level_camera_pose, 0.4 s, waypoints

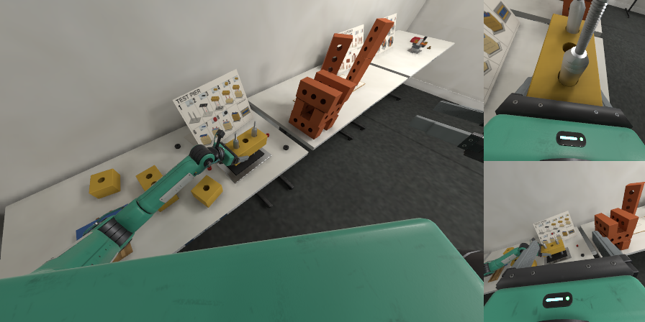R 386 205 270, -53 15 84, 85 8 52, 110. L -15 579 487, 64 53 56, 66 0 -75, 92. Base. Camera 686, 0 80 60, 100 0 0
R596551318447515584585508552110 L496645372564553556566500425092 B500500500

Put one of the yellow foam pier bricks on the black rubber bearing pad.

L497657373564553556566500425079
